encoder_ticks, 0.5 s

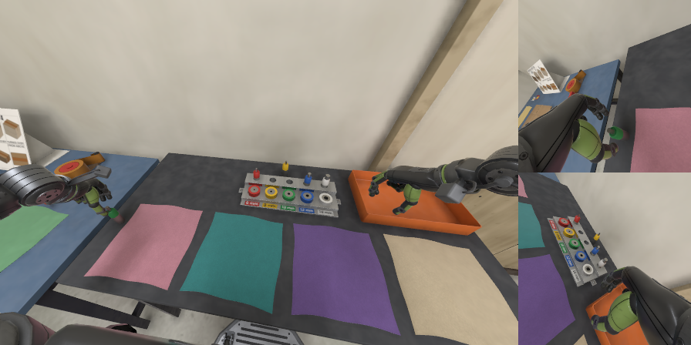R joints 104 78 -99 118 -91 56 -172, 440 -285 1019, 1 -1 -100, 84 55 0, 52, tips 15 13 125, 24 80 126, 6 81 126, -10 40 66, -21 39 59. L joints 79 105 -88 118 55 -60 63, 352 543 949, -1 1 -100, -77 -63 0, 52, tips 14 -13 124, 23 -80 126, 7 -80 125, -10 -40 66, -22 -40 59. Torso joints 424. Base. Head 9 43. Camera 102 13 1398, 72 11 -69, 15 -99 0
3231,2940,919,3394,1016,2682,91,52,15,13,125,24,80,126,6,81,126,-10,40,66,-21,39,59,2942,3246,1043,3387,2675,1360,2768,52,14,-13,124,23,-80,126,7,-80,125,-10,-40,66,-22,-40,59,424,0,0,2048,2146,2542

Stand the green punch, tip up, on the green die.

3231,2940,919,3394,1016,2682,91,52,15,13,125,24,80,126,6,80,126,-10,41,65,-22,39,59,2913,3231,997,3375,2620,1413,2821,52,15,-13,124,23,-81,126,7,-80,125,-10,-41,66,-21,-40,60,424,0,0,2048,2146,2542
